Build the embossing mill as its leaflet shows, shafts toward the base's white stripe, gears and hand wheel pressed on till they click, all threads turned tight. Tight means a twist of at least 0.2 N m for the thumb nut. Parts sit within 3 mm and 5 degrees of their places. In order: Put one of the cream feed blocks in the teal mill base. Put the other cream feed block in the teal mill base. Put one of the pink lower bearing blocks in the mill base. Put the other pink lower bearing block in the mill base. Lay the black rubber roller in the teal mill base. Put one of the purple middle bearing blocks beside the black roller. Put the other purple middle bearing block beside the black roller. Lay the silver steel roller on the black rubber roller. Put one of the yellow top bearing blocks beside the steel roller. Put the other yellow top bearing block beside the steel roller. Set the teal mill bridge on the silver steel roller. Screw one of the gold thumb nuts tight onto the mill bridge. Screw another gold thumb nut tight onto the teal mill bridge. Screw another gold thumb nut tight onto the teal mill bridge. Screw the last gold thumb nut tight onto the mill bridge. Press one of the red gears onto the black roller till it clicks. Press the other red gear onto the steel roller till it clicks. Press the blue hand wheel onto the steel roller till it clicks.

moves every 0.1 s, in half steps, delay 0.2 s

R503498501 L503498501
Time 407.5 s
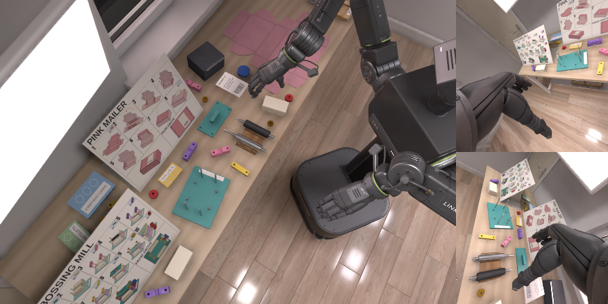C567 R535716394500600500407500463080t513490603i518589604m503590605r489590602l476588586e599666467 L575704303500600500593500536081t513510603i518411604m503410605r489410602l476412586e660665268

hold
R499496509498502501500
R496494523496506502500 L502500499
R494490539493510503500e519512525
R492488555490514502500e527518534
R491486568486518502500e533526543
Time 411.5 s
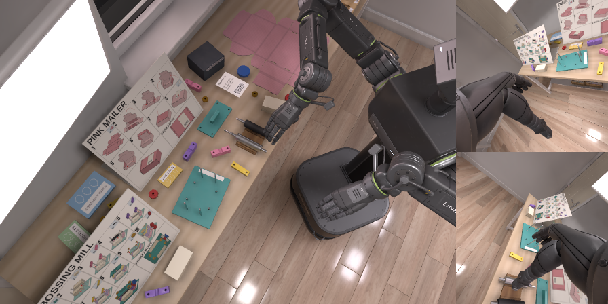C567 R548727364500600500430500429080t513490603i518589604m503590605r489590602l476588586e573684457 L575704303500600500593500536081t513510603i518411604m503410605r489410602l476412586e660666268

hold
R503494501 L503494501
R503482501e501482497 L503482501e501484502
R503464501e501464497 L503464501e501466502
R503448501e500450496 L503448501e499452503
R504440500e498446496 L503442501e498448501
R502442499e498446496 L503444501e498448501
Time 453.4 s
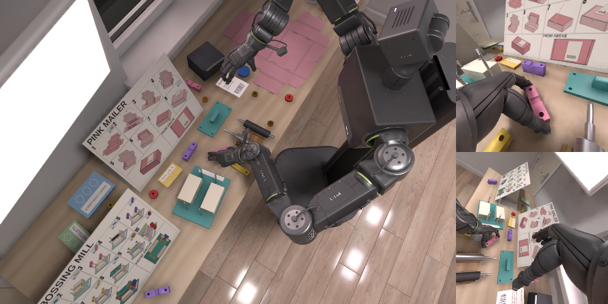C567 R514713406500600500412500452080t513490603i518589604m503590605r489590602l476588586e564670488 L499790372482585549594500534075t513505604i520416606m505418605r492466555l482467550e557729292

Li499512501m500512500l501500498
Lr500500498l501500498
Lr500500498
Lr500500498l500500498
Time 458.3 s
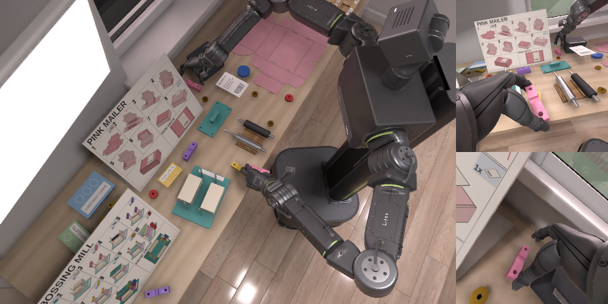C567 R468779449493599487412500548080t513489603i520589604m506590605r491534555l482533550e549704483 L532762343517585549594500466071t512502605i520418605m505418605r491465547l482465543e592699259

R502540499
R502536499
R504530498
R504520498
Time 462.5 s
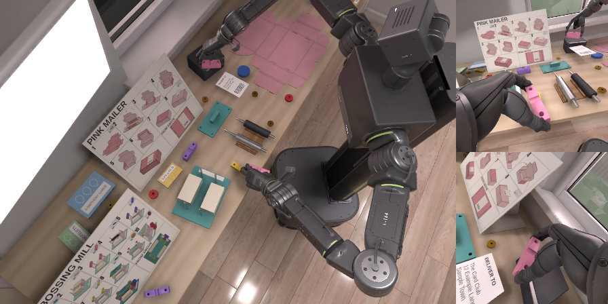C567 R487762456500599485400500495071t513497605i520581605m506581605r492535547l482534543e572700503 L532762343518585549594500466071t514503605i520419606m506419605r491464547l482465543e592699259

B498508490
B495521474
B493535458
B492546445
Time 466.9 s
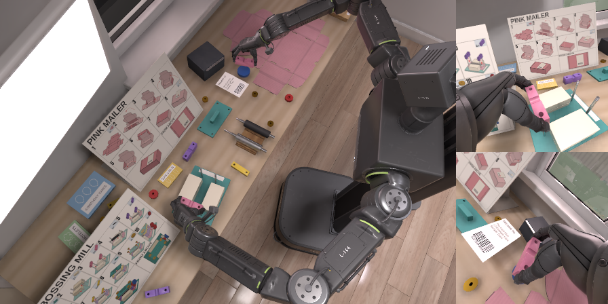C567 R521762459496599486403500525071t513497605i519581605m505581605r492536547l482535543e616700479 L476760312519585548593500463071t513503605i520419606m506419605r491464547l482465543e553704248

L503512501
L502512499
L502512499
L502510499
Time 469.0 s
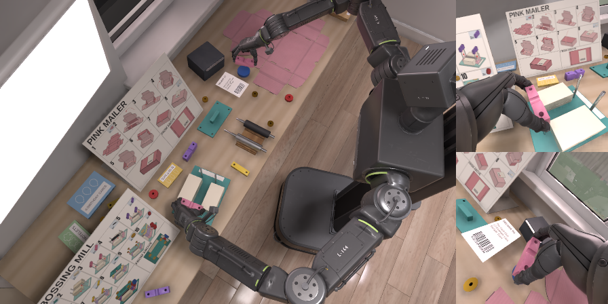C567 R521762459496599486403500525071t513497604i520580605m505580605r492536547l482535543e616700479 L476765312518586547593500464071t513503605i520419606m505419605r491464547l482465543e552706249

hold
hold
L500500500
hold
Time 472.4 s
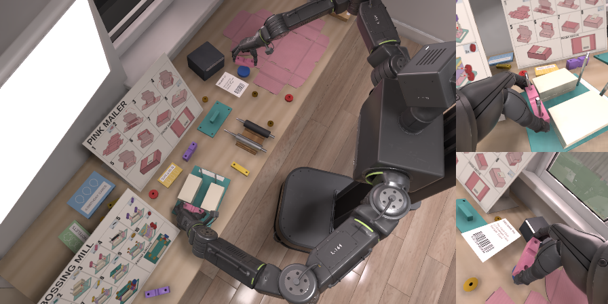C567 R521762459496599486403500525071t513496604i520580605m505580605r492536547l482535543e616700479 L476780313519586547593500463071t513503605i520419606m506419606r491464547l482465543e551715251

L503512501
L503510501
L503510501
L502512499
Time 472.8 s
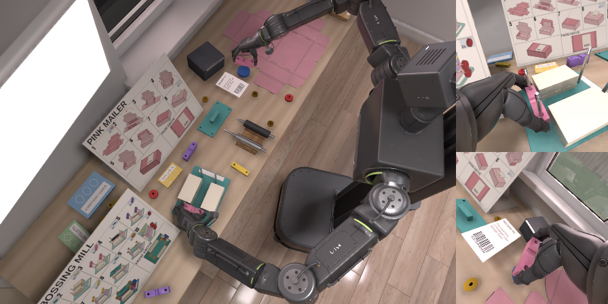C567 R521762459496599486403500525071t513496604i520580605m505580605r492536547l482535543e616700479 L476783313519586547593500463071t513503605i520419606m506419606r491464547l482465543e551716252

L502512499
L502512499
L503510501
L502508499
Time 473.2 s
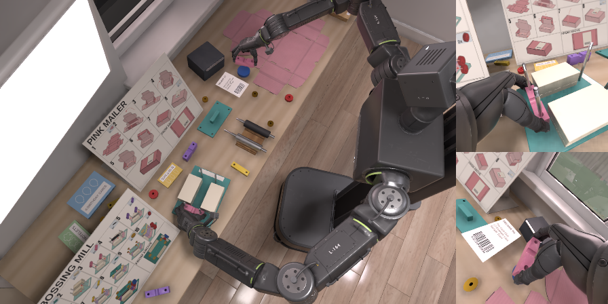C567 R521762459496599486403500525071t513496604i520580605m505580605r492536547l482535543e616700479 L476785313519586547593500463071t513503605i520419606m506419606r491464547l482465543e550718253

hold
hold
Rt500521501
hold
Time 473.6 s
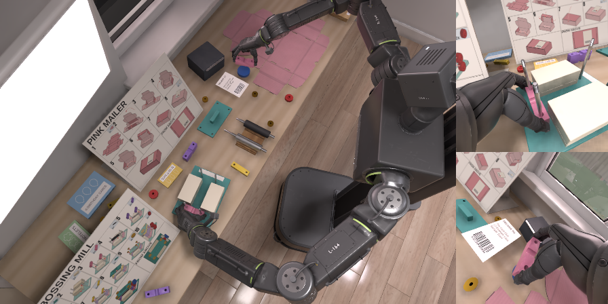C567 R521762459496599486403499525071t513496604i520580605m505580605r492536547l482535543e616700479 L476787313518586547593500463071t513503605i520419606m506419605r491464547l482465543e550719253

L502498499
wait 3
Lt500483501i499510501m499509500
Lt500493501i500504501m500504500
L502500499t500501500i500499500m500499500
Lt500501500i500499500
Lt500501500i500498500m500498500
Lt500501500i500498500m500498500
Lt500504499i500496499m500495500
Lt500504499i500496499m500495500r500500501l500500502
Lr500502505l500502504
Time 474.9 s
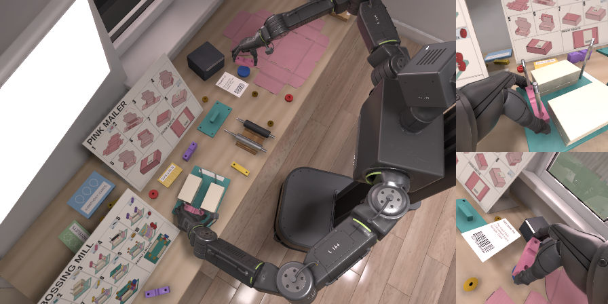C567 R521762459496599486403500525071t513497604i520580605m505580605r492536547l482535543e616700479 L476787312519586547593500463077t513506604i520416605m506416605r491464547l482465543e550719253

Lr500501504l501503504
Lr500501505l501502504
Lr500501504l500500502
Ll500500502
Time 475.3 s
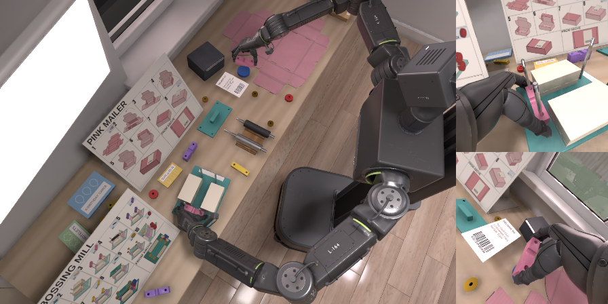C567 R521762459496599486403500525071t513497604i520580605m505580605r492536547l482535543e616700479 L476787313519586547593500463081t513510603i520412604m506412605r491465551l482467546e550719253

Lr500500502
Ll501500501
Lr500500501l501500501
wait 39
Ri499488501m501489499
hold
hold
hold
hold
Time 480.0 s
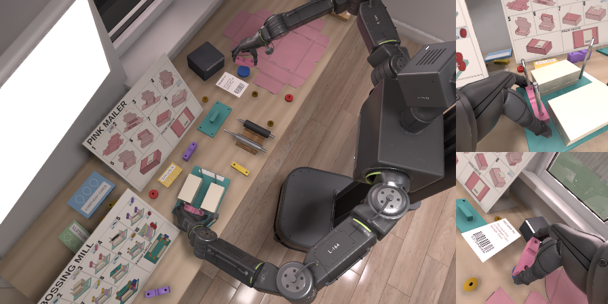C567 R521762459496599486403500525071t512497604i520580605m506580605r492536547l482535543e616700479 L476787313519586547593500463081t513510603i520412604m506412605r491466555l482467550e550719253

hold
hold
hold
hold
hold
hold
hold
hold
hold
hold
hold
hold
Rt501521502m499489500
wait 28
R491498473 L500472496
R480500446 L500446489
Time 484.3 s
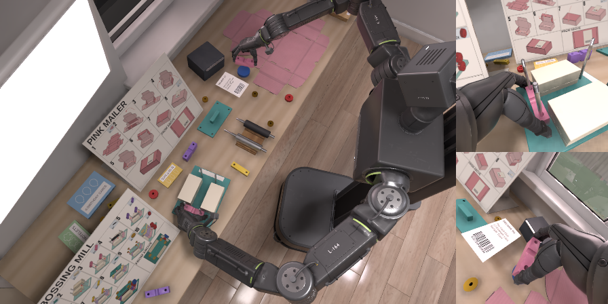C567 R521762459496599486403500525071t513496605i519580605m505581606r492536547l482535543e616700479 L476787313519586547593500463081t513510603i520412604m506412605r491466555l482467550e550719253

R467502408 L502422480498500501500
R461506384 L512416467494500502500
R456512367e402494462 L543428446485500506500
R458518360e393496451 L576446426476500510500
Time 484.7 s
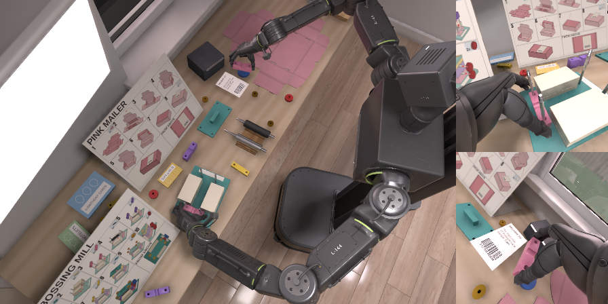C567 R518762451496599486403500525071t513496605i519580605m505581606r492536547l482535543e611699478 L476779311518587547593500464081t513510603i520412604m506412605r491466556l482467550e552715251

R459524357e389504440 L601462413469500513500
R463530357e392512432 L609470408466502512500
R464534359 L611474407464502513500
R464534359 L612476409463502511500
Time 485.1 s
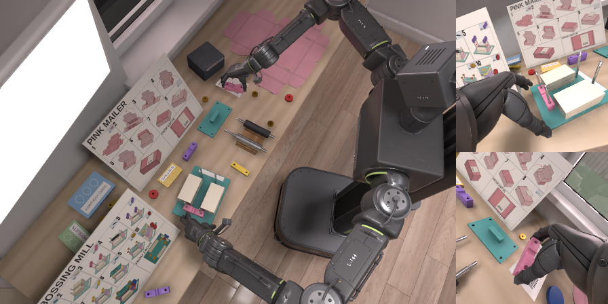C567 R510765427496599486403500525071t513496605i519580605m505581606r492536547l482535543e593698470 L486769299513593535593501464081t513510603i520412604m506411605r491466556l482467550e564706239

R464534359e406532407 L609476412465500510500
R464534359e413530399 L604478416467500509500e627522467
R465534361e422530389 L586480430473500509500e606522480
R464536365e429536384 L565486448479502506500e581524491
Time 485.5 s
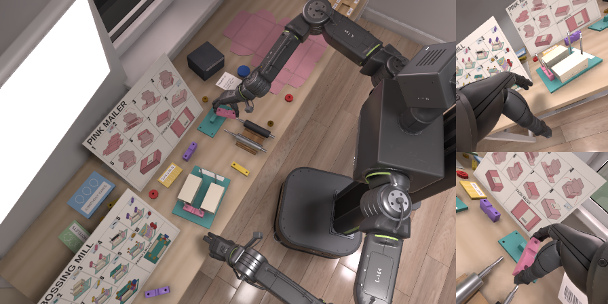C567 R503772402497599486403500525071t513496605i519580605m505581606r492536547l482535543e575703456 L505765282505599515593501464081t513510603i520412604m506411605r491466556l482467550e587707228

R469542383e445540393 L538492471486502503500
R476548408e464544413 L519496488
R487552447e480540441 L506498498497500499500
R495548478
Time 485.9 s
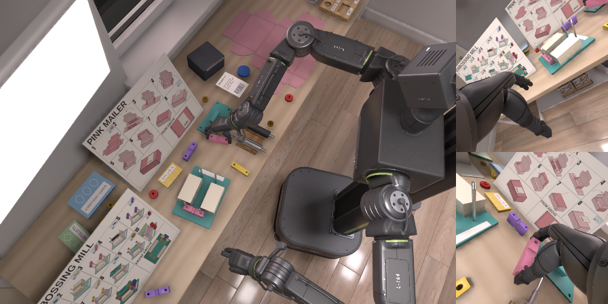C567 R496778378497599486403500524071t513496605i519580605m505581606r492536547l482535543e562708436 L516762271499600501593501464081t513510603i520412604m506411605r491466556l482467550e603711225

R501532497 L503498503
R502514504
hold
hold
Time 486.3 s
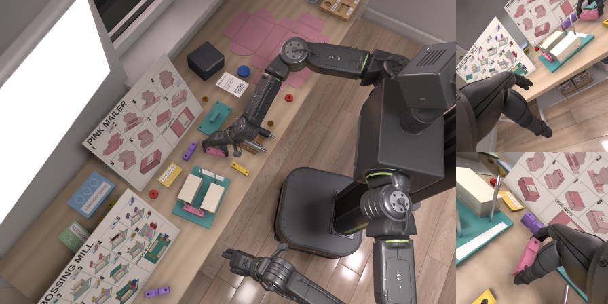C567 R494787370496599486403500525071t513496605i519580605m505581606r492536547l482535543e559714429 L517762270500600500593500464081t513510603i520412604m506411605r491466556l482467550e604710225

hold
hold
hold
R502498504
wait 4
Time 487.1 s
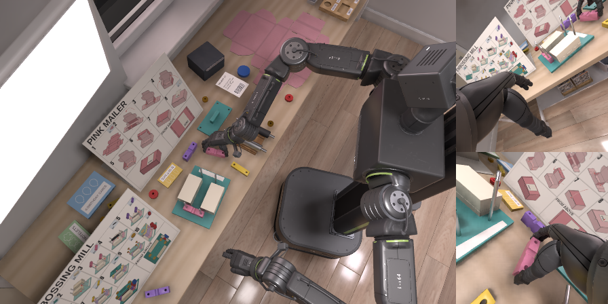C567 R494788371496599486403500524071t513496605i519580605m505581606r492536547l482535543e559715429 L517762270500600500593500464081t513510603i520412604m506411605r491466556l482467550e604710225

hold
R503502501
R503506501
R503510501
R503510501
R503510501t500520501m501489499
R503508501497500499500
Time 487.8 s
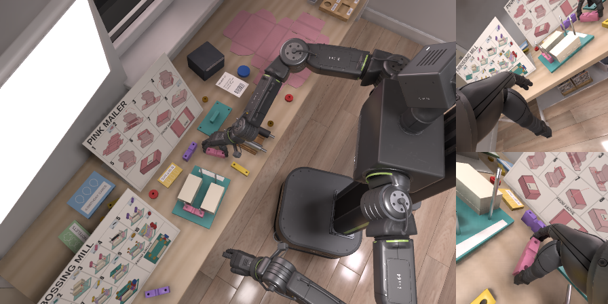C567 R494789371496599486403500525071t513496605i519580605m505581606r492536547l482535543e559716429 L517762270500600500593500464081t513510603i520412604m506411605r491466556l482467550e604710225

hold
hold
R501498502500500500500
R503498501
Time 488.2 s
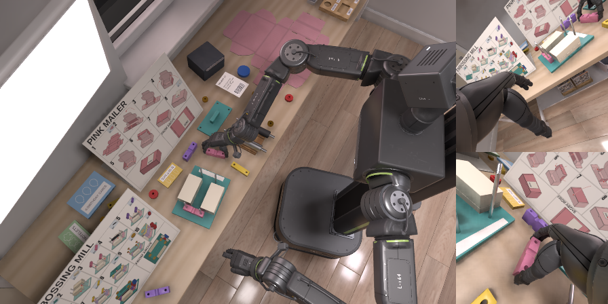C567 R494790371496599485403500525071t512496604i520580605m506580605r492536547l482535543e560717428 L517762270500600500593500464081t513510603i520412604m506411605r491466556l482467550e604710225

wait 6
R503500501t500509501i500494501m500495500
Rt500499500i500501500m500501500
hold
Rt500499500i500502500m500502500
Rt500499500i500502500m500502500
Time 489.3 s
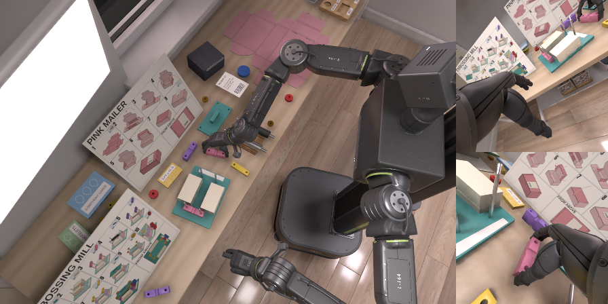C567 R494790371496599485403500525074t512494604i520581605m506582605r492536547l482535543e560717429 L517762270500600500593500464081t513510603i520412604m506411605r491466556l482467550e604710225

Rt500498500i500503500m500503500
Rt501495499i500505499m500507500r500499503l500499501
R503498501i500505499l501498505
Rr500499506l500499503
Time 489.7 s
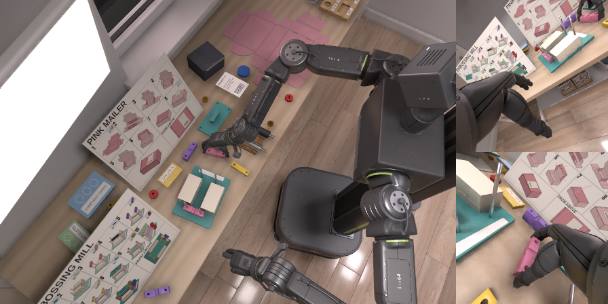C567 R494790371496599485403500525080t512492604i520585605m506585605r492535547l482535543e560717429 L517762270500600500593500464081t513510603i520412604m506411605r491466556l482467550e604710225

Rl500500504
Rt500501500m499500500r500500502l500499503
Rt500501500r500500502l501499503
Rl500500501
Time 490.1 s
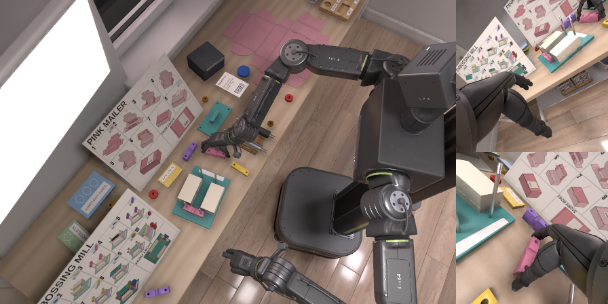C567 R494790371496599485403500525080t513489603i520589604m506590605r492534553l482534547e560717429 L517762270500600500593500464081t513510603i520412604m506411605r491466556l482467550e604710225

Rl500500501
Rr500500502
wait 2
R503480501
R503452501
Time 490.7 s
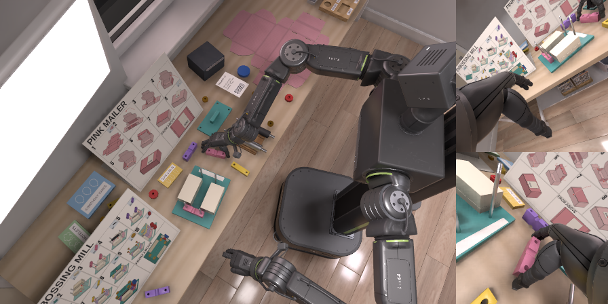C567 R494790371496599485403500525080t513490603i520589604m505590605r492534556l482533550e560717429 L517762270500600500593500464081t513510603i520412604m506411605r491466556l482467550e604710225

R504436505488500503500
R505440507473500507500
R504456509456500509500e528502564
R505470511449500512500e536522567
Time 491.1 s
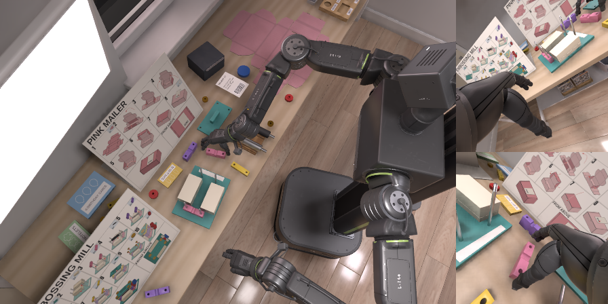C567 R494782371495598482403500525080t513490603i520589604m505590605r492534556l482533550e560714431 L517762270500600500593500464081t513510603i520412604m506411605r491466556l482467550e604710225

R504490509453500511500e533530554
R505508507463500509500
R503516503476500505500
hold
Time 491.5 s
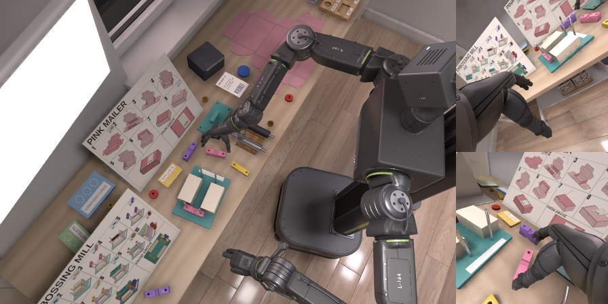C567 R494778372489589455403500525080t513490603i520589604m505590605r492534556l482533550e566716442 L517762270500600500593500464081t513510603i520412604m506411605r491466556l482467550e604710225

hold
hold
hold
hold
hold
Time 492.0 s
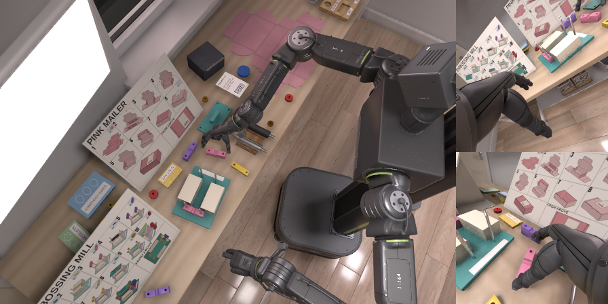C567 R494779371488585449403501525080t513490603i520589604m505590605r492534556l482533550e568720445 L517762270500600500593500464081t513510603i520412604m506411605r491466556l482467550e604710225

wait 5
R503514501501498502500
R503530503501496502500
R503540503
R503540503
R503536501
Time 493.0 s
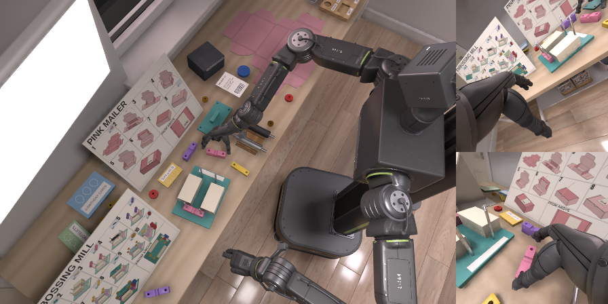C567 R494783372488585449403500523080t513490603i520589604m505590605r492534556l482533550e568721444 L517762270500600500593500464081t513510603i520412604m506411605r491466556l482467550e604710225

R503530501
R503518501
R503508501
hold
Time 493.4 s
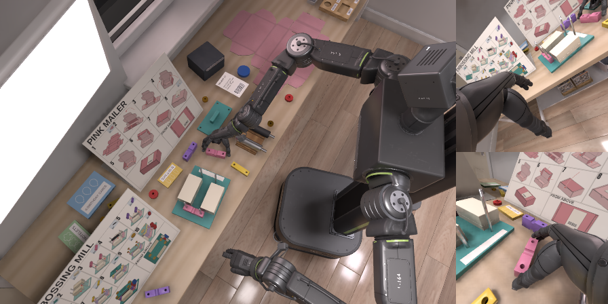C567 R495789372488585449403500523080t513490603i520589604m505590605r492534556l482533550e569726443 L517762270500600500593500464081t513510603i520412604m506411605r491466556l482467550e604710225

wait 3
Rt500510501i500491501m500495500
hold
Rt500509501i500493501m500495500
Rt500502500i500499500m500495500
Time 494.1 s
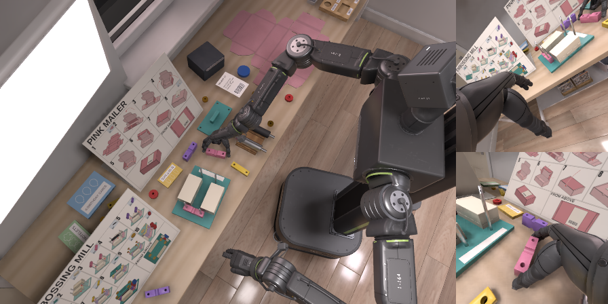C567 R495790372488585449403500523080t513492603i520587605m505589605r492534556l482533550e569727443 L517762270500600500593500464081t513510603i520412604m506411605r491466556l482467550e604710225

Rm500495500
Rt500504501i500498501m501500500
Rt500512501i500494501m500497500r500500499
Rt500521501i499490502m500493501r500500497l501500498
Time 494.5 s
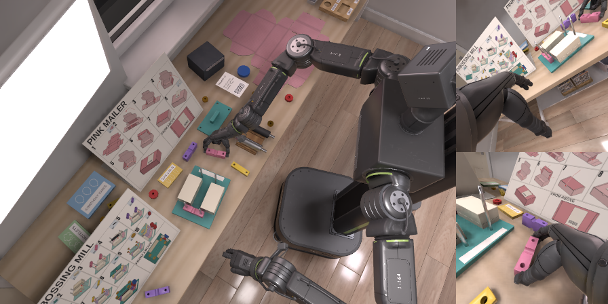C567 R495790372488585449403500523073t513497604i520583605m505583605r492534556l482533550e569727443 L517762270500600500593500464081t513510603i520412604m506411605r491466556l482467550e604710225

Rt501526499i499486501m500489500
Rm500489500
Rr500500498l501500498
Rr500500498
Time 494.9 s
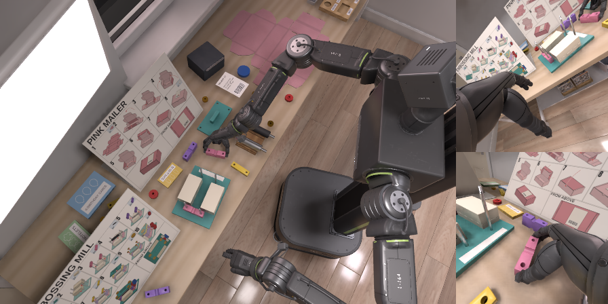C567 R495790372488585449403500523071t513500604i520583605m505583605r492534553l482533548e569727443 L517762270500600500593500464081t513510603i520412604m506411605r491466556l482467550e604710225

Rr500500498l500500498
hold
Rm500488500r500500498l500500498
hold
Rr499500498l500501498
R503486501
R503462501e493472505
R499436487501502502500r500501499l500501499e487456501
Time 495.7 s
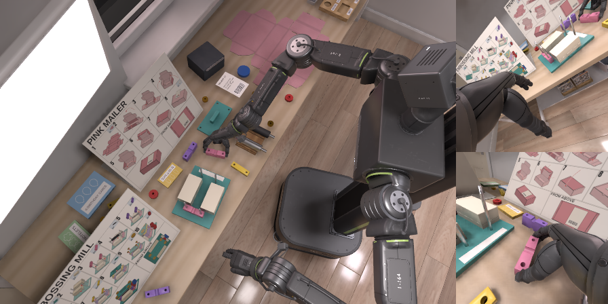C567 R495790372488585449403500523070t513500604i520583605m505583605r492534549l482533544e569727443 L517762270500600500593500464081t513510603i520412604m506411605r491466556l482467550e604710225

R496414463500506500500
R491402435500510500500
R486396413500514500500
R483396401500516500500r500501499e458456424
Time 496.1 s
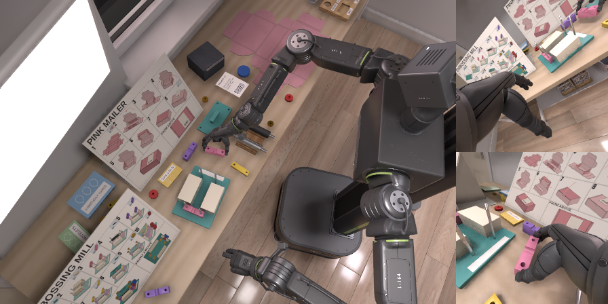C567 R494781369487585449403499524070t513500604i520583605m505583605r492534548l482534543e567721443 L517762270500600500593500464081t513510603i520412604m506411605r491466556l482467550e604710225

R484396398500516500500e457448410
R489424414500514500500
R495470440501510502500
R497504467
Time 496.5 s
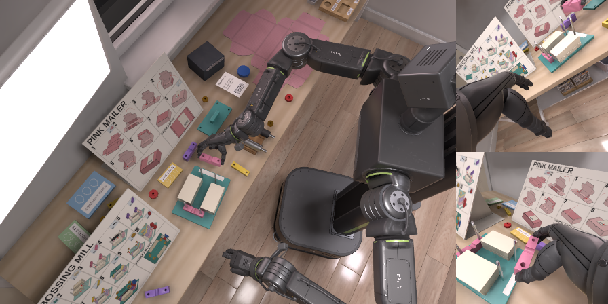C567 R491763353483585451406500533070t513500604i520583605m505583605r492535547l482535543e560713431 L517762270500600500593500464081t513510603i520412604m506411605r491466556l482467550e604710225

R499512487
hold
hold
hold
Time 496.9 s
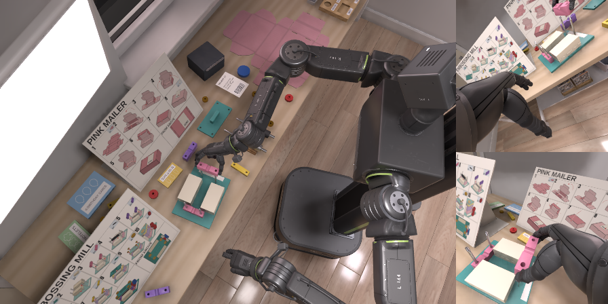C567 R489760344480585452407499537070t513500604i520583605m505583605r492535547l482535543e557712422 L517762270500600500593500464081t513510603i520412604m506411605r491466556l482467550e604711225

hold
hold
hold
hold
R503498501
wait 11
R503502501500502500500
R503506501
R502510499502504499500
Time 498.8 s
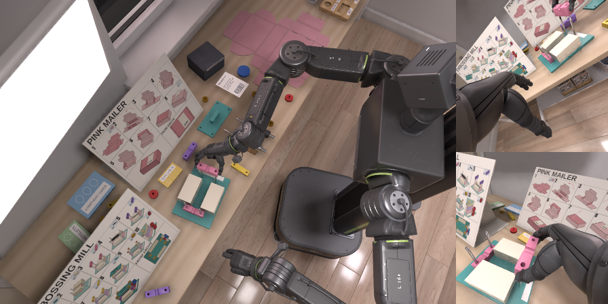C567 R489760344480585452407499537070t513500604i520583605m505583605r492535547l482535543e557712422 L517762270500600500593500464081t513510603i520412604m506411605r491466556l482467550e604711225

R502512499
R503512501
R503512501
R503512501
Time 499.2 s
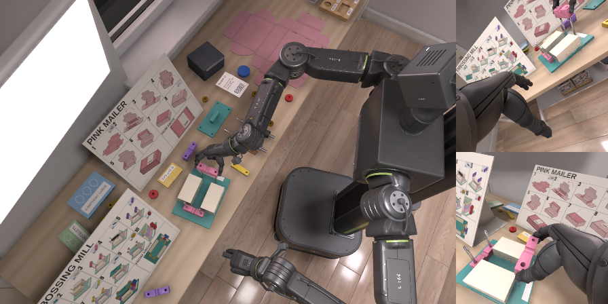C567 R489762344479586453408499539070t513500604i520583605m505583605r492535547l482535543e557713421 L517762270500600500593500464081t513510603i520412604m506411605r491466556l482467550e604711225

R503512501
R503512501
R503512501
R503514501
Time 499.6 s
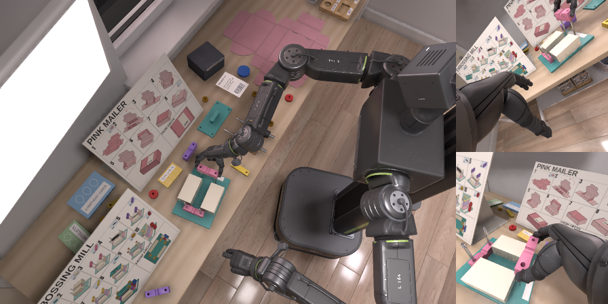C567 R489764344479586453408499539070t513500604i520583605m505583605r492535547l482535543e557715421 L517762270500600500593500464081t513510603i520412604m506411605r491466556l482467550e604711225

R503518501t500523500i500485502m499488500r500501500
R500498500
R502496499
R502494499
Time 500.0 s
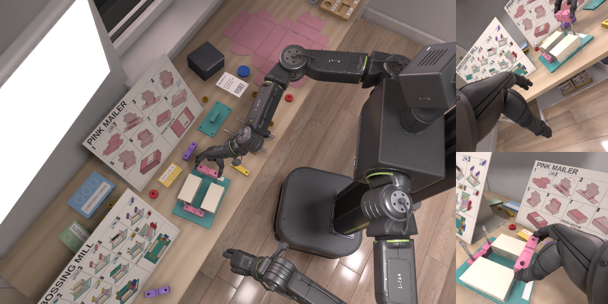C567 R489765344479586453408499539070t516500604i521584605m505583605r492536547l482535543e557716421 L517762270500600500593500464081t513510603i520412604m506411605r491466556l482467550e604711225

hold
hold
hold
hold
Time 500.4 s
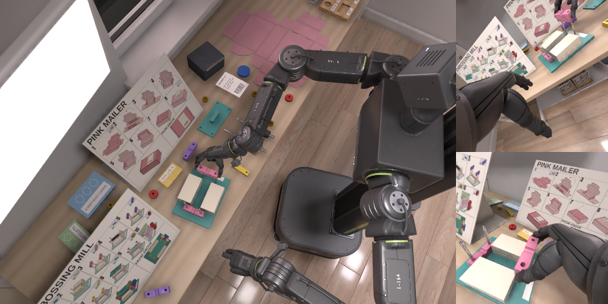C567 R489765344480586453408500539071t513499604i521583605m505583605r492536547l482535543e557716421 L517762270500600500593500464081t513510603i520412604m506411605r491466556l482467550e604711225

hold
hold
hold
hold
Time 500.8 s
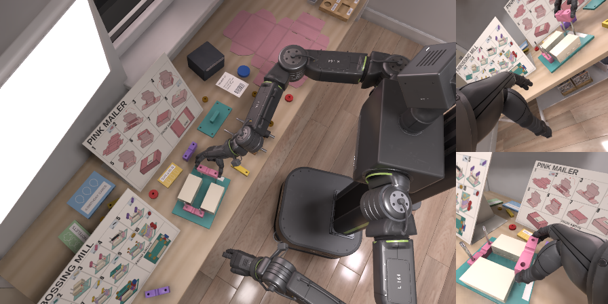C567 R489765344479586453408499539071t513499604i521583605m505583605r492536547l482535543e557716421 L517762270500600500593500464081t513510603i520412604m506411605r491466556l482467550e604711225

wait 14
R504500500
hold
R503500503t502524500i498486502m500489500
hold
hold
R501500502
R500500500
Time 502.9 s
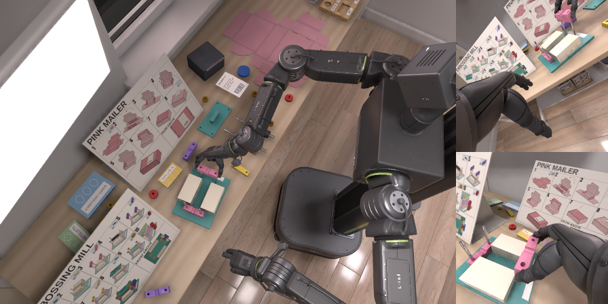C567 R489765344479586453408499539071t513499604i520583605m505583605r492536547l482535543e557716421 L517762270500600500593500464081t513510603i520412604m506411605r491466556l482467550e604711225

hold
R504498498
R504500500
R504504500
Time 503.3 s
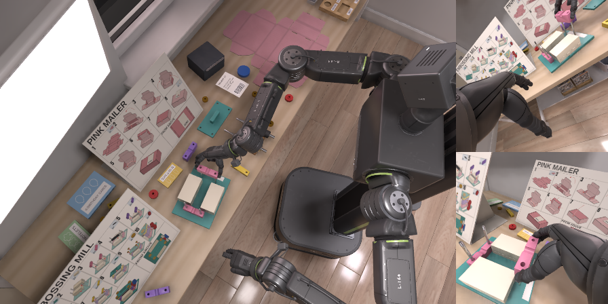C567 R489766344479586453408499539071t513499604i520583605m505583605r492536547l482535543e557716421 L517762270500600500593500464081t513510603i520412604m506411605r491466556l482467550e604711225

R503508501
R503512501
R503512501
R503512501
